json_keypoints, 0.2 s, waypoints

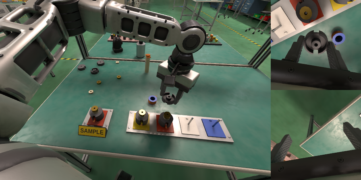R 250 -420 282, 0 1 -100, 20 98 1, 110. L 415 29 99, 0 0 -100, 36 93 0, 48. Base. Head 24 45. Camera 115 33 402, 65 29 -70, 41 -91 0
{"right": {"points": [249.7, -420.5, 401.7, 236.9, -483.6, 281.3, 262.8, -356.2, 282.0]}, "left": {"points": [415.2, 29.0, 219.3, 427.1, 61.1, 99.3, 402.7, -2.5, 99.3]}, "base": [0.0, 0.0, 0.000], "head": [0.417, 0.779]}

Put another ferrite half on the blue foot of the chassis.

{"right": {"points": [249.7, -420.9, 401.4, 237.0, -483.8, 281.0, 262.8, -356.4, 281.9]}, "left": {"points": [409.7, -32.4, 227.3, 414.7, -0.6, 107.3, 404.0, -63.9, 107.3]}, "head": [0.415, 0.778]}
